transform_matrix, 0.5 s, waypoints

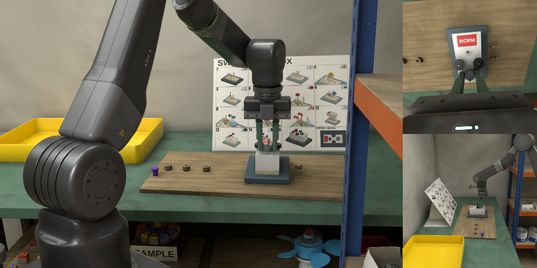R 607 -17 98, 0 0 -100, 49 -87 0, 25. Base. Camera -322 -582 467, 73 61 -30, 63 -77 -4
matrix: 0.873 0.488 0.002 0.607 0.488 -0.873 0.001 -0.017 0.002 0.000 -1.000 0.098; gripper: 0.025
base: 0.000 0.000 0.000

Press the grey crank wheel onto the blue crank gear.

matrix: 0.873 0.488 0.001 0.605 0.488 -0.873 0.001 -0.017 0.001 0.000 -1.000 0.083; gripper: 0.000
